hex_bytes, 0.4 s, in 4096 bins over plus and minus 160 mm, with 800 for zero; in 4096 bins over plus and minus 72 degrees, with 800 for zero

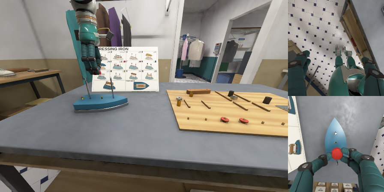R -189 53 389, 1 100 -3, 8 -3 -100, 20, tips 0 -18 145, 12 20 146, -12 18 146. L -277 -95 -71, 0 100 0, 62 0 78, 126, tips 0 75 145, 12 -74 147, -12 -74 147. Base. Head -52 23. Camera 213, 0 39 92, 100 0 0

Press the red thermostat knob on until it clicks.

7F57EAA8880F800801F60800800800800800800800800800800800800800800800000800800800800800800800800800800800800800800
